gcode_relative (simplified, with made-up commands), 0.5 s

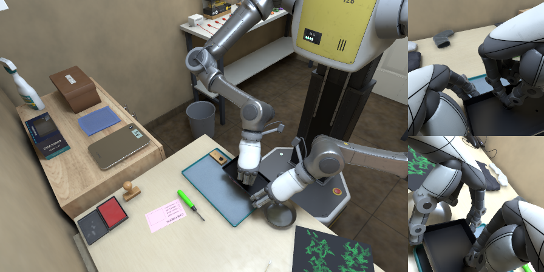R 532 71 74, 2 -2 -100, 82 58 1, 0, tips 18 48 133, 18 59 135, 7 47 73, -11 45 65. L 521 128 59, -4 -46 -89, -100 -1 4, 82, tips 11 -2 134, 26 -100 135, 7 -101 136, -11 -47 60. Base. Camera 919 392 777, -40 -59 -70, -77 63 -8

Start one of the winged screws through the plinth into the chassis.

T1 G91 G1 X1.3 Y-0.4 Z2.4 A-1.5 B1.8 C0.5 S0.0
T1 M100 (thumb) -1.2 -8.3 1.3
T1 M100 (index) -0.8 5.8 0.9
T1 M100 (middle) 0.0 1.1 0.6
T1 M100 (ring) 0.0 -0.5 2.8
T2 G91 G1 X-0.1 Y-0.3 Z0.1 A0.0 B0.0 C0.0 S67.2
